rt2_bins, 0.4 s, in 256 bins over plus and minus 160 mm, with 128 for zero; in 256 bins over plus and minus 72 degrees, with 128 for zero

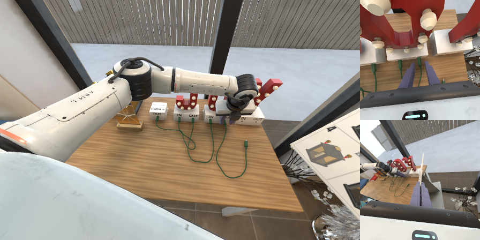R 462 -522 301, 54 68 -50, 47 -73 -49, 3. L 578 -39 53, 36 -2 -93, 29 -95 13, 34. Base. Head 21 48. Camera 143 29 489, 62 24 -74, 37 -93 0

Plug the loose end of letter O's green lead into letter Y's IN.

0 128 128 128 128 128 128 255 88 69 148 124 134 105 188 128 128 128 128 128
